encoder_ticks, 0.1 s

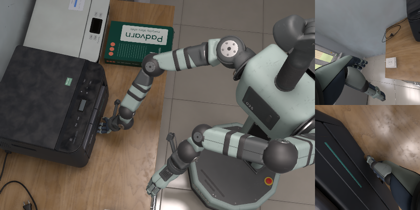R joints 64 42 69 60 31 40 154, 559 -482 807, 66 -73 -17, -13 11 -98, 0, tips 50 79 71, 22 67 103, 5 63 108, -13 67 105. L joints 135 -4 56 91 55 -7 5, 540 -34 1150, 0 0 -100, -100 0 0, 81, tips 13 10 103, 18 -89 104, 3 -89 105, -11 -90 102. Torso joints 836. Camera 751 200 2501, -25 -31 -92, -79 62 1
2779,2529,2830,2734,2395,2500,3795,0,50,79,71,22,67,103,5,63,108,-13,67,105,3578,2001,2682,3082,2675,1970,2104,81,13,10,103,18,-89,104,3,-89,105,-11,-90,102,836

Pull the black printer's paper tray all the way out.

2780,2548,2837,2809,2419,2553,3825,0,50,79,71,21,59,102,5,59,108,-12,59,104,3582,2008,2684,3095,2676,1975,2108,81,13,10,103,18,-89,104,3,-89,105,-11,-90,102,836
